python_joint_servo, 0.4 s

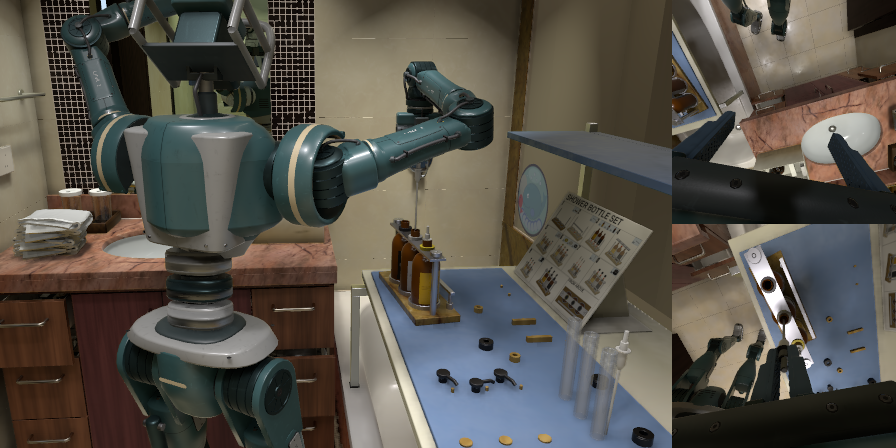R joints 110 44 -90 83 -78 106 15, 504 -260 1222, 0 0 -100, 42 -91 0, 11. L joints -16 142 54 89 143 -109 42, 347 231 1414, 0 0 -100, 0 100 0, 110. Torso joints 491. Base. Camera -816 -667 1462, 87 41 -28, 43 -90 0
right.servo_j([1.914, 0.773, -1.565, 1.450, -1.355, 1.844, 0.269])
right.gripper.move(0.011)
left.servo_j([-0.281, 2.477, 0.949, 1.554, 2.492, -1.910, 0.732])
left.gripper.move(0.110)
torso.move(0.491)
base.move(0.000, 0.000, 0.000)

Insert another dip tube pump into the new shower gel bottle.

right.servo_j([1.813, 0.822, -1.621, 1.548, -1.411, 1.704, 0.294])
right.gripper.move(0.008)
